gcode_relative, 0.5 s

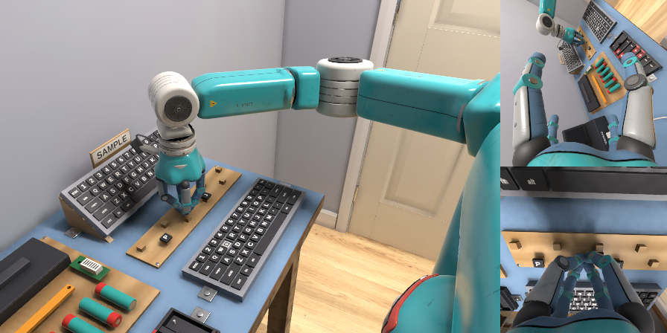R 535 -211 30, 0 1 -100, -69 -73 0, 0, tips 0 -6 124, 8 0 124, 0 7 124, -7 0 125. L 438 201 261, 27 -80 -53, -94 -12 -31, 126, tips 0 73 123, 73 0 123, 0 -73 123, -73 0 123. Base. Camera 190 218 501, 36 -73 -58, -89 -45 2

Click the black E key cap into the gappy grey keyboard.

T1 G91 G1 X0.6 Y-14.6 Z-5.5 A0.0 B0.0 C0.0 S0.4
T1 M100 (thumb) 0.0 -1.1 0.3
T1 M100 (middle) 0.0 1.1 -0.4
